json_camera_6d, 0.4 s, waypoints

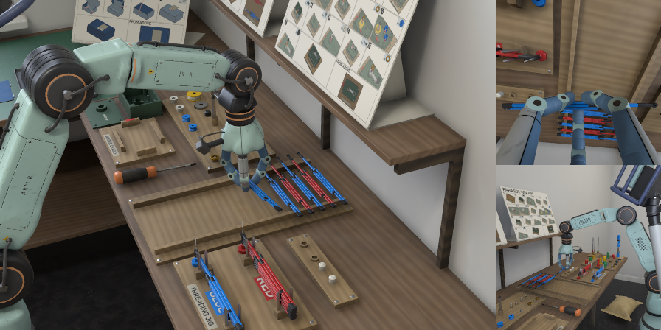R -4 34 1538, 6 84 54, 1 -54 84, 17, tips 0 -14 146, 12 6 146, -18 11 148. Base. Camera 952, -4 -85 -53
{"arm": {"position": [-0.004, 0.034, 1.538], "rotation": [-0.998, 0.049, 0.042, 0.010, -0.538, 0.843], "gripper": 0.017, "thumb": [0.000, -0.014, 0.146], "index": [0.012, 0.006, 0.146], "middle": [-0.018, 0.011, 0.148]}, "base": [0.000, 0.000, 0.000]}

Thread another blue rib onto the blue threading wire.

{"arm": {"position": [-0.027, 0.085, 1.458], "rotation": [-0.996, 0.031, 0.088, 0.058, -0.538, 0.841], "gripper": 0.001, "thumb": [0.000, -0.011, 0.145], "index": [0.008, 0.008, 0.144], "middle": [-0.010, 0.006, 0.144]}, "base": [0.000, 0.000, 0.000]}
